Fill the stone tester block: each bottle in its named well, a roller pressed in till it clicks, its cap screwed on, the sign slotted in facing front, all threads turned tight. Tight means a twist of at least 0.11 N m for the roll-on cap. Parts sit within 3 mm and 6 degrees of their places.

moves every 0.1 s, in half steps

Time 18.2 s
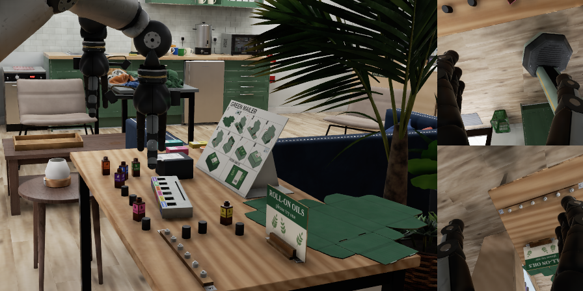C513 R468567529500600500485500599126t500425645i523574647m500574647r477574647e438487458 L417559613500600499516499401126t500576645i523426647m500426647r477426647e342481605

R498498498 L498498498
R498496498 L497496496
R497488496e500490502 L497488496e504488501
R497476496e500478502 L498476498e504476501
R497466496e500468502 L498464498e504466501
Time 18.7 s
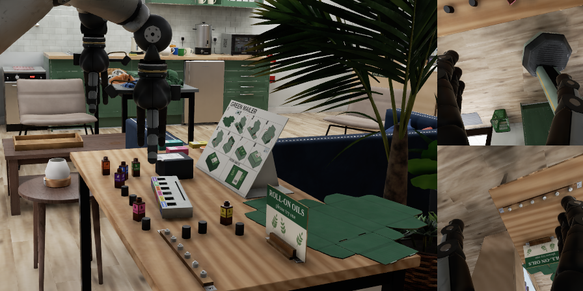C513 R468564529500600500485500599126t500425645i523574647m500574647r477574647e438484458 L417555613500600499516499401126t500576645i523426647m500426647r477426647e342478604

R498458498e501464504 L497458496e504462499
R498450498e497458505 L497450496e504456497
R498448498e495456505 L498448498e503454495
R497454496e499460504 L498452498e504458499
R497460496e501462504 L497458496e504460501
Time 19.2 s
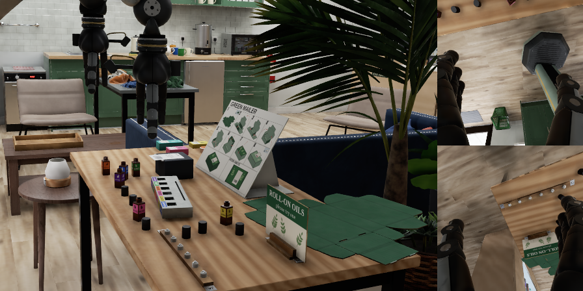C513 R468551529500600500485500599126t500425645i523574647m500574647r477574647e437472458 L417542613500600499516499401126t500576645i523426647m500426647r477426647e342466604

R500458498e501460504 L499458496e504460501
R500456498e501460504 L500456498e504458501
R497456496e501460504 L498456498e504458501
R497460496e500460502 L497460496e502460502
R497460496e501462504 L497460496e504460501
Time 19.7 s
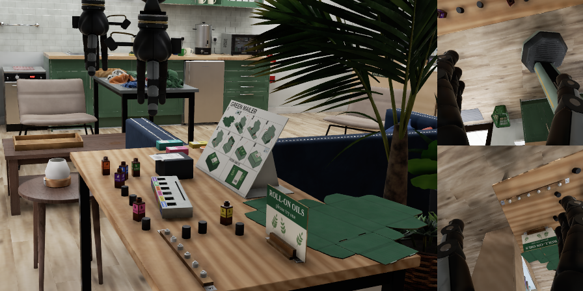C513 R468540529500600500485500599126t500425645i523574647m500574647r477574647e437461458 L417531613500600499516499401126t500576645i523426647m500426647r477426647e342455604

R498458498e501462504 L498456498e504460501
R498458498e501462504 L498456498e504460501
R497458496e501462504 L497458496e504460501
R497458496e501460504 L497458496e504458501
R497458496e501460504 L497458496e504458501
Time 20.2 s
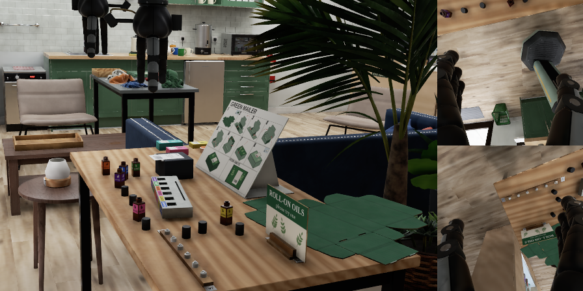C513 R468528529500600500485500599126t500425645i523574647m500574647r477574647e437450458 L417520613500600499516499401126t500576645i523426647m500426647r477426647e342444604

R497458496e501460504 L498456498e504458501
R498458498e501460504 L498458498e504460501
R498458498e501460504 L497458496e504460501
R497464496e503464504 L497464496e505462503
R497472496e506468501 L497470496e505466507
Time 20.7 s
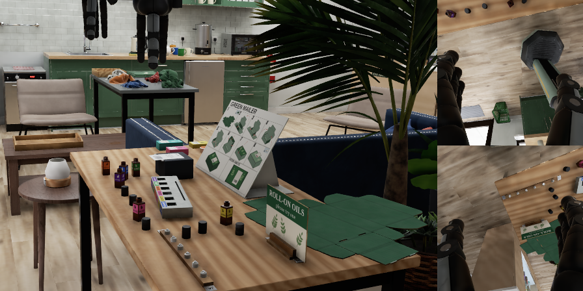C513 R468518529500600500485500599126t500425645i523574647m500574647r477574647e437438458 L417510613500600499516499401126t500576645i523426647m500426647r477426647e342432604

R497482496e505480503 L497482496e505480507
hold
hold
hold
hold
hold
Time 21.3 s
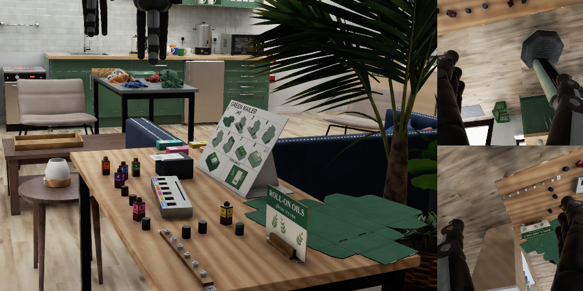C513 R468516529500600500485500599126t500425645i523574647m500574647r477574647e438436458 L417508613500600499516499401126t500576645i523426647m500426647r477426647e342430605

L498498498
L496500503500498498500
L495502507497494496500
L492506513497490496500
L489510520495486495500
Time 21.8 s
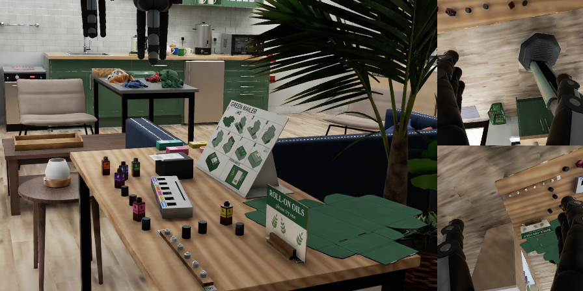C513 R468516529500600500485500599126t500425645i523574647m500574647r477574647e438436458 L416509616502600497521497402126t500576645i523426647m500426647r477426647e340432606

L487514524493482493500
L485518526493480491500
L484526528491478491500
L484534530489476491500
L486542530487474492500
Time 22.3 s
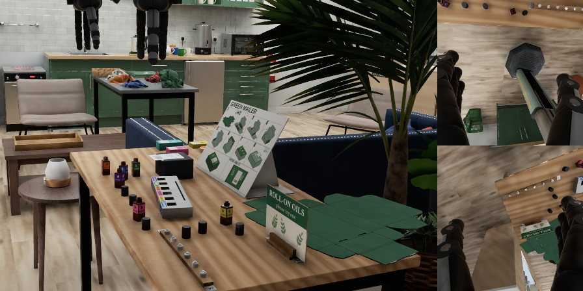C513 R468516529500600500485500599126t500425645i523574647m500574647r477574647e438436458 L413517624512599489540485410126t500576645i523426647m500426647r477426647e332442613

L488550528487472492500e477560535
L491558523485472494500e481568539
L496566517483474494500e487574538
L501572510481474496500e493576537
L508578501482476498500e503580538
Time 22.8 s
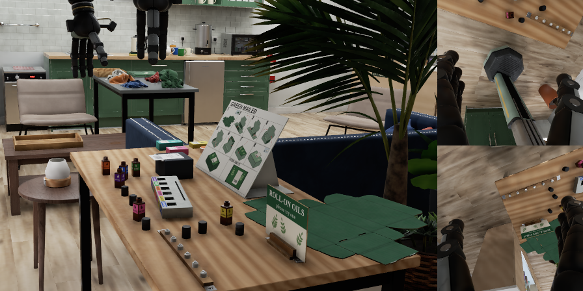C513 R468516529500600500485500599126t500425645i523574647m500574647r477574647e438436458 L413536630521595476560468427126t500576645i523426647m500426647r477426647e327461623

L515582494482478500500e511582537
L522584485482480502500e523584535
L529582476485482506500e529576532
L536582469487486508500e541570531
L540578464489488508500e548570528
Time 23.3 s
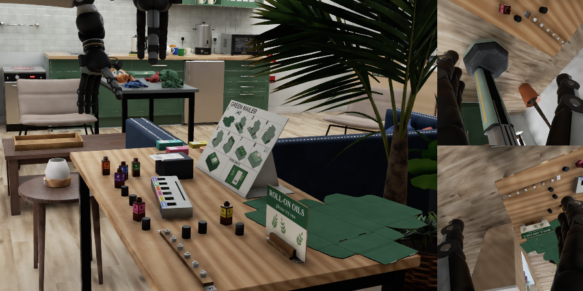C513 R468516529500600500485500599126t500425645i523574647m500574647r477574647e438436458 L420557625521592466572462442126t500576645i523426647m500426647r477426647e333482632

L541570460491490509500e558562522
L543562458495494511500e565546519
L541560458500496512500e569538519
L540550464504496512500e570528513
L538544469508498511500
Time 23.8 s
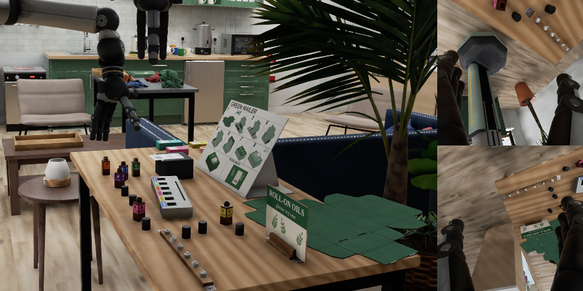C513 R468516529500600500485500599126t500425645i523574647m500574647r477574647e438436458 L434576614512593464579469448126t500576645i523426647m500426647r477426647e350495637

L535536475512498511500
Re501502506 L532530482514498510500e567502503
L529520490515498508500e563494500
Re503502506 L532516498519498507500e566484497
Re501506506 L525512505519498507500e560480496
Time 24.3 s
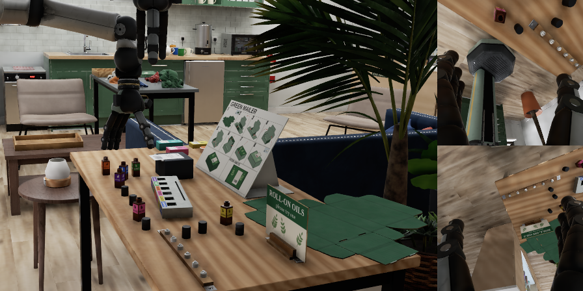C513 R468516529500600500485500599126t500425645i523574647m500574647r477574647e438435458 L442583612505597476582482446126t500576645i523426647m500426647r477426647e367495637

L522504511519498505500e550478493
L516500514519498505500e545478492
L512498516519498504500e537478493
L510494517516496502500e533480491
L510494515514496502500e527482494
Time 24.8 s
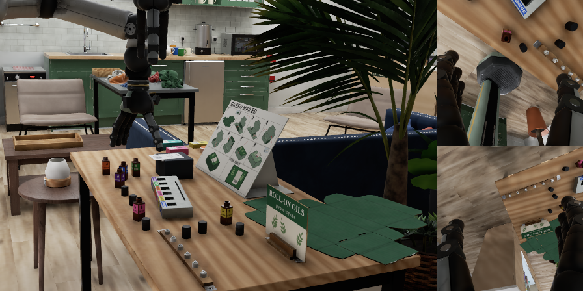C513 R468516529500600500485500599126t500425645i523574647m500574647r477574647e438436458 L447583617501600493584495446126t500576645i523426647m500426647r477426647e377489636

L508494513510498503500e522484495
L506494511508500501500e516488496
L503494508506500499500e510488497
L498496502504500499500e510492497
hold
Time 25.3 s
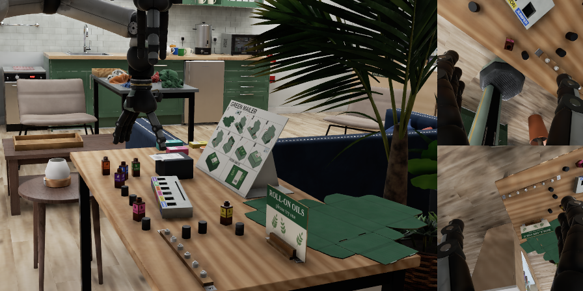C513 R468516529500600500485500599126t500425645i523574647m500574647r477574647e438436458 L448582621500600500585500447126t500576645i523426647m500426647r477426647e380486635

hold
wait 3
L497496496
L497494494
hold
hold
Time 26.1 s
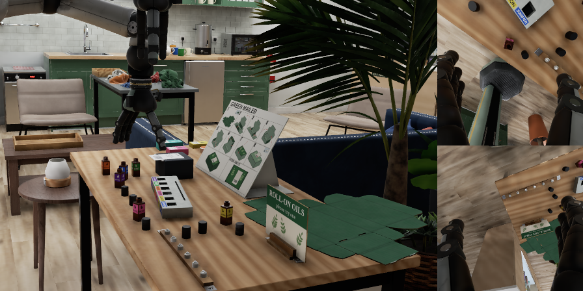C513 R468516529500600500485500599126t500425645i523574647m500574647r477574647e438436458 L448582620500600500585500447126t500576645i523426647m500426647r477426647e380486635

hold
Li500499500r500499500
Li500493497r500493497
Li500486493r500486493
Li500482490r500482490
Li500480487r500480487
Li500485489r500485489
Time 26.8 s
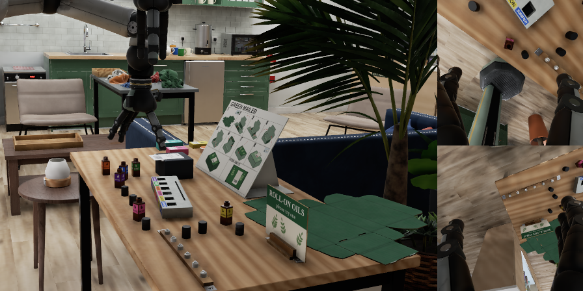C513 R468516529500600500485500599126t500425645i523574647m500574647r477574647e438436458 L448582620500600500585500447126t500576645i523405635m500426647r477405635e380486635

Li500490492r500490492
hold
hold
L495516497500502500500t500497500m500503500
L495538497502504502500t500494500m500506500
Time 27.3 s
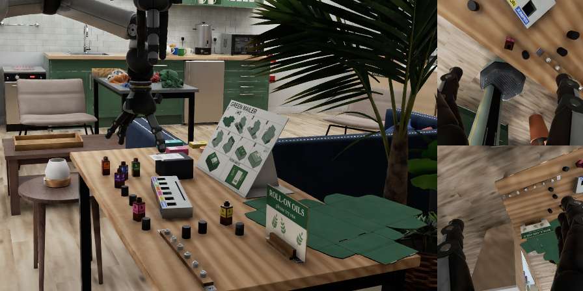C513 R468516529500600500485500599126t500425645i523574647m500574647r477574647e438436458 L448585620500600500584500446126t500574645i523398629m500428647r477398629e381486635

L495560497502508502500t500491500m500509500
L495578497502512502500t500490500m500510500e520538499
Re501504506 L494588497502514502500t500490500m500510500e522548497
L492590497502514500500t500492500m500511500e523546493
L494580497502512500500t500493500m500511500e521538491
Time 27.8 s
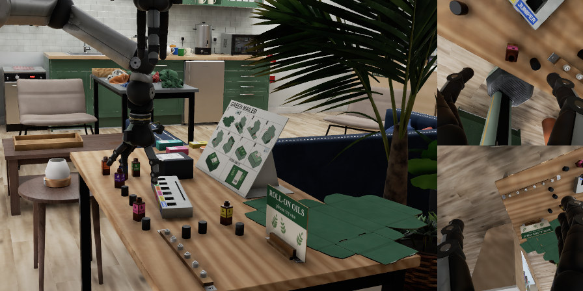C513 R468516529500600500485500599126t500425645i523574647m500574647r477574647e438436458 L447608619498600501577503436099t500561646i523398629m500444647r477398629e387496634

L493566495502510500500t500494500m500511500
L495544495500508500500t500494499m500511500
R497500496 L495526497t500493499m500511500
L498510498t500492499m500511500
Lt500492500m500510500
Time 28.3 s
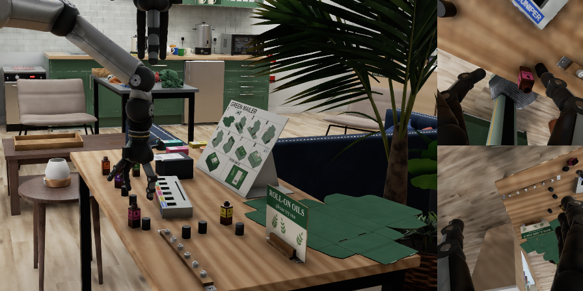C513 R468516529500600500485500599126t500425645i523574647m500574647r477574647e439436458 L447617619497600502574503433074t500551645i523398629m500460647r477398629e390501632

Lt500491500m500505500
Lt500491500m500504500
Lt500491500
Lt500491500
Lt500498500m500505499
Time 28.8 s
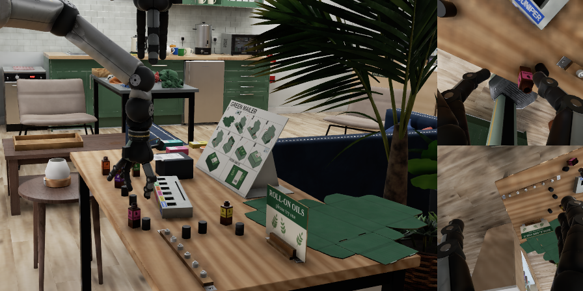C513 R468516529500600500485500599126t500425645i523574647m500574647r477574647e439436458 L446617619497600502574503433057t500540645i523398629m500465647r477398629e390500632

L499498496502494500500t500491499i500504503m500518496r500504503
L499498492502480500500t500498500i500499500m500499500r500499500
L496498486500462500500t500497500m500495501
L495498480500446500500
L497496476500436500500
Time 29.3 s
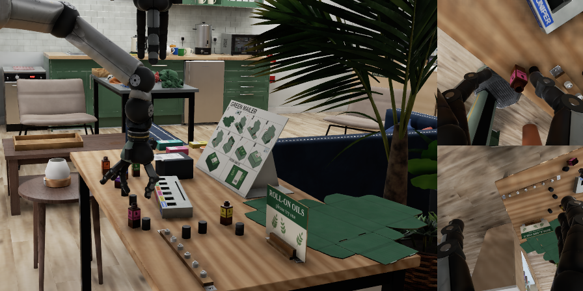C513 R468516529500600500485500599126t500425645i523574647m500574647r477574647e439436458 L446617616497600501592503461052t500536645i523397629m500467647r477397629e390502632

L499496476500430500500
L497498476500428500500
L497498476500430498500
L497498476500430500500e508506497
L497498476500430500500e512502496
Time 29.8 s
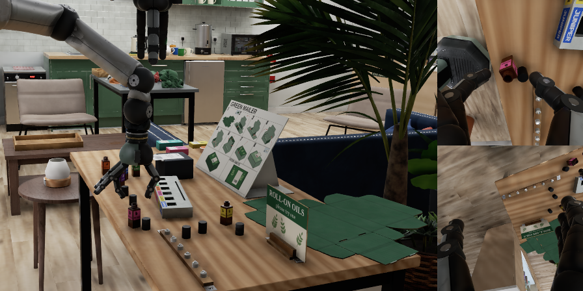C513 R468516529500600500485500599126t500425645i523574647m500574647r477574647e439436458 L446617610497600499596504527052t500536645i523397629m500466647r477397629e390504632

L499496476500434500500
L497496480500440500500
L496498484500454500500
L497498490500472500500
L499498494500486500500
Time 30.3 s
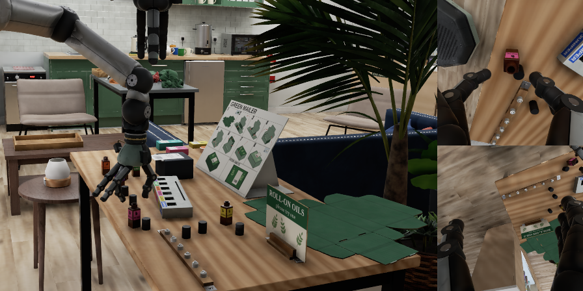C513 R468516529500600500485500599126t500425645i523574647m500574647r477574647e438436458 L446617606497600498576503564052t500536645i523397629m500466647r477397629e390505632

L497498496
hold
L498498498500500500500
hold
L500506498t500496500m500504500
L500520500t500495500m500505500
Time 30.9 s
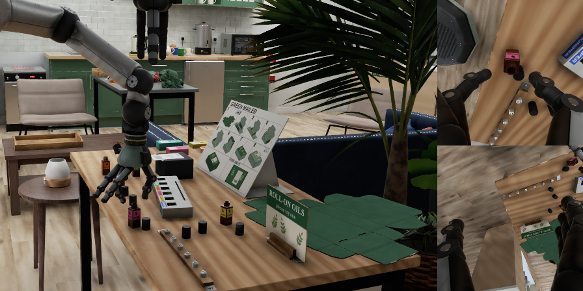C513 R468516529500600500485500599126t500425645i523574647m500574647r477574647e438436458 L446618606497600498576504565049t500535645i523397629m500468647r477397629e391505632

L500528500502498498500t500495500m500505500
L500528498t500495500m500505500
L500524498500500500500t500495500m500505500
L498520498t500495500m500505500
L498516498t500495500m500505500
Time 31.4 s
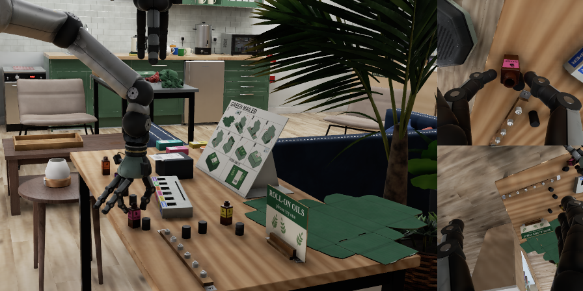C513 R468516529500600500485500599126t500425645i523574647m500574647r477574647e438436458 L446626606497600498575503566035t500528645i523397629m500475647r477397629e393508631

L500512498t500495500m500505500
L498506498t500495500m500505500
Lt500495500m500505500
Lt500495500m500505500
Lt500495500m500506500
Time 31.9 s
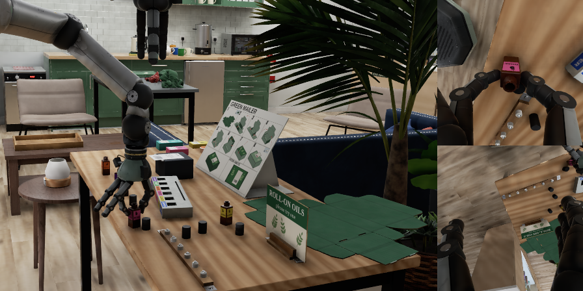C513 R468516529500600500485500599126t500425645i523574647m500574647r477574647e438436458 L446628606497600498575503566024t500522645i523397629m500480647r477397629e393509630

L500498498t500498499m500504498
Lt500494497i500504503m500512495r500504503
Lt500489495i500506505m500518492r500506505
Lt500487495i500506505m500519492r500506505
Li500506505r500506505
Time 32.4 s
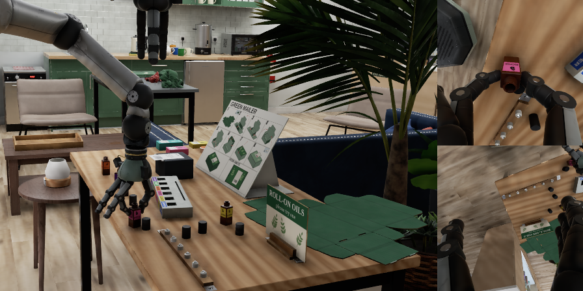C513 R468516529500600500485500599126t500425645i523574647m500574647r477574647e438436458 L446628606497600498575503566021t500521644i523403634m500482646r477403634e394509630

Li500506505r500506505
Li500507505r500507505
L498492498i500507504r500507504
L498482498i500507504r500507504
L503470508500502500500i500507504r500507504
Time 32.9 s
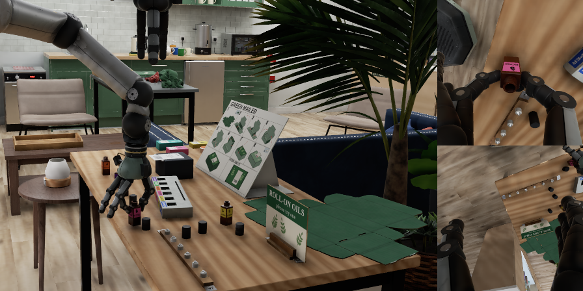C513 R468516529500600500485500599126t500425645i523574647m500574647r477574647e438436458 L446626606498600498575503566021t500521644i523412640m500482646r477412640e393509631

L508460527502508500500i500507504r500507504
L515458548502514502500i500507504r500507504
L521464566505518503500
L527472579505522503500
L527480581505524503500e523484491
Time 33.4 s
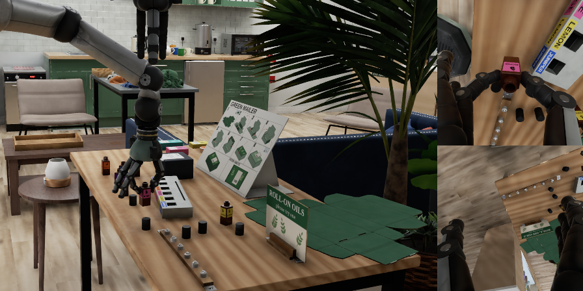C513 R468516529500600500485500599126t500425645i523574647m500574647r477574647e438436458 L452616624495600501585503553021t500521644i523420645m500482646r477420645e393505631

L527484583506524503500
L527486583506522503500
L525490583506522501500
L527492583506524501500
L525498579506522501500
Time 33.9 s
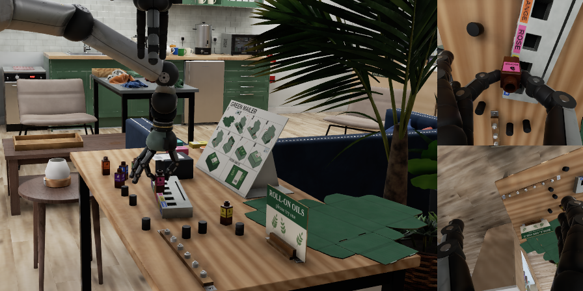C513 R468516529500600500485500599126t500425645i523574647m500574647r477574647e439436458 L460614648494600507594503533021t500521644i523421645m500482646r477421645e401503628

L521504568506520501500
L515506550506516501500
L508506527504508499500
L501506510502504500500
L498500502
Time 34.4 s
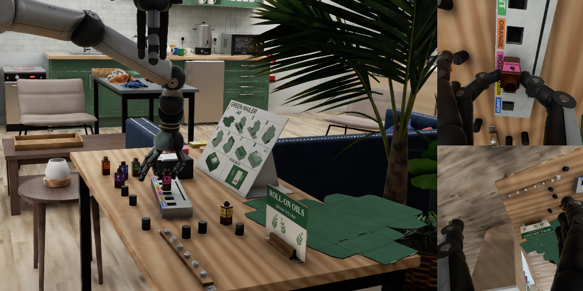C513 R468516529500600500485500599126t500425645i523574647m500574647r477574647e439436457 L463617658494599510597503524021t500521644i523421645m500482646r477421645e408507623

hold
hold
hold
L499500496
L499502494502498498500
L499504490
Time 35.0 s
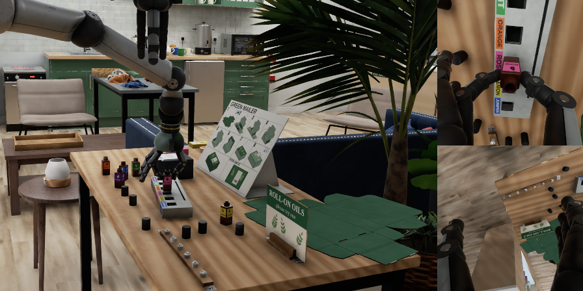C513 R468516529500600500485500599126t500425645i523574647m500574647r477574647e439436458 L464617658495599511597503524021t500521644i523421645m500482646r477421645e408507623

L499506490
L501506492
L499506492
L499506492
L497504494
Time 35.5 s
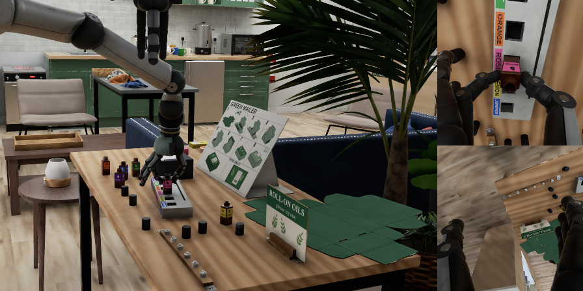C513 R468516529500600500485500599126t500425645i523574647m500574647r477574647e439436458 L464620656495599511597502524021t500521644i523421645m500482646r477421645e409508622

L496504499494500499500
L494506503490500497500
L495506505490500497500
L497506505492500497500
L496506503494500499500
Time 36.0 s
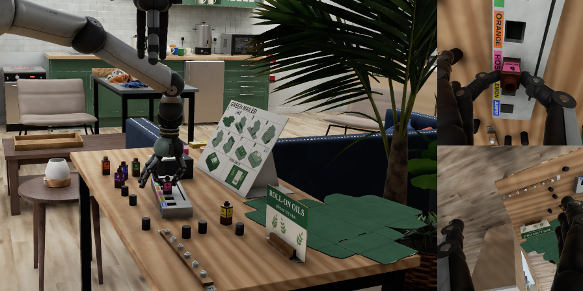C513 R468516529500600500485500599126t500425645i523574647m500574647r477574647e439436458 L464622657497600503597502524021t500521644i523421645m500482646r477421645e410511621

L496506501494500499500
L496506501
L496508499
L495506497
hold
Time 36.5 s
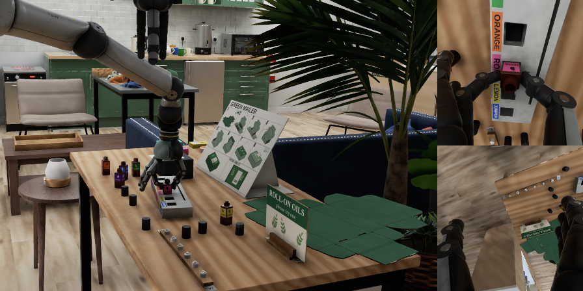C513 R468516529500600500485500599126t500425645i523574647m500574647r477574647e439436457 L464625658497600500597503524020t500520644i523421645m500482646r477421645e412514619

hold
Lt500489496i500501500m500517493r500501500
L497500496500502500500t500495498m500509497
Lt500501500i500499500m500501500r500499500
Li500499500m500499500r500499500
Lt500501500
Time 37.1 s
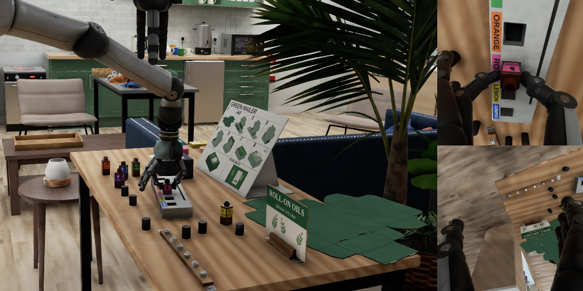C513 R468516529500600500485500599126t500425645i523574647m500574647r477574647e439436458 L464625658497600500597503523023t500522644i523420645m500481646r477420645e412515619

L497498496500502500500t500501500m500499500
Lt500502500m500499500
L495490497t500506500i500497499m500494500r500497499
L495480497502498500500t500506500i500488493m500493500r500488493
L497460496i500484490r500484490
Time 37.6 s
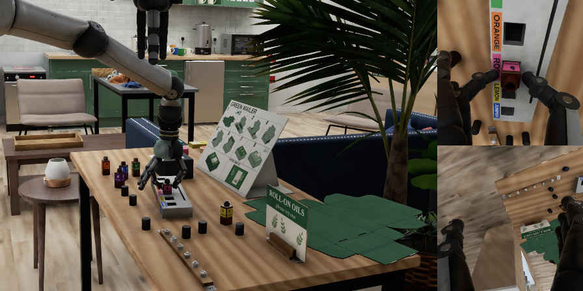C513 R468516529500600500485500599126t500425645i523574647m500574647r477574647e438436458 L464624658497600500597503522030t500525644i523418644m500477646r477418644e411513620

L497438496i500486491m500497500r500486491
L498416498i500488491r500488491
L495408497i500494495r500494495
L497420496498498498500
L497448496497498496500i500497497r500497497
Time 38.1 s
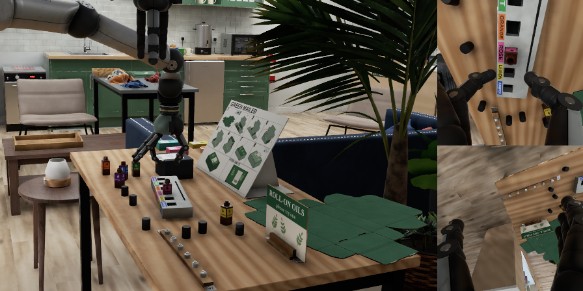C513 R468516529500600500485500599126t500425645i523574647m500574647r477574647e439436458 L464604658498600501597502524038t500529644i523400632m500473646r477400632e404500626

L497498496
L496542499500500498500
L497548496
L497528496
L497510496
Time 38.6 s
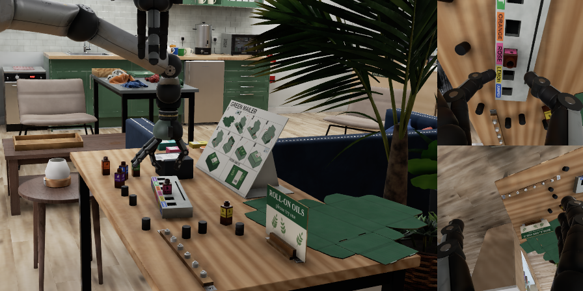C513 R468516529500600500485500599126t500425645i523574647m500574647r477574647e439436458 L464609658500600500597500524038t500529644i523398629m500473646r477398629e404503626

hold
hold
hold
hold
B502506498
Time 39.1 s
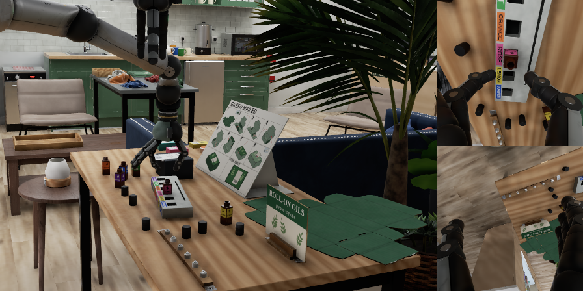C513 R468516529500600500485500599126t500425645i523574647m500574647r477574647e439436458 L463610658500600500597500524038t500529644i523398629m500473646r477398629e404504626

B507517495
B511529492
L501506506500500500500 B515539490
B518545488
B520549486
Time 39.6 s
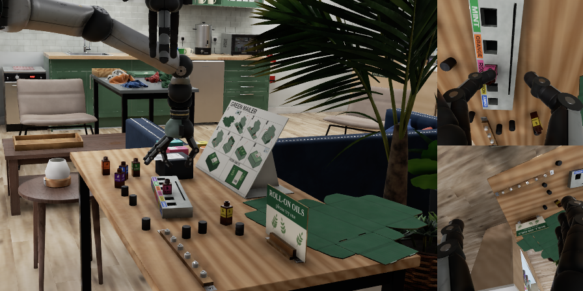C513 R473516543500600500489500599126t500425645i523574647m500574647r477574647e442436473 L473610671500600500598500521038t500529644i523398629m500473646r477398629e413504641

B519550486
B519548486
B517542488
B513534490
B509525493
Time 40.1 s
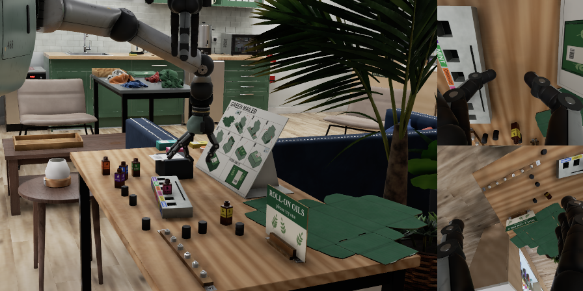C513 R482516563500600500493500600126t500425645i523574647m500574647r477574647e447435493 L488611691500600500599500516038t500529644i523398629m500473646r477398629e426504664

B505514496
L493492495
hold
hold
hold
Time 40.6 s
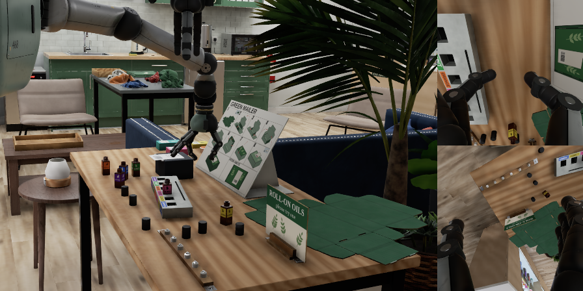C513 R483516564500600501494499600126t500425645i523574647m500574647r477574647e447435496 L490609693500600500599500515038t500529644i523398629m500473646r477398629e428503668

hold
hold
hold
hold
hold
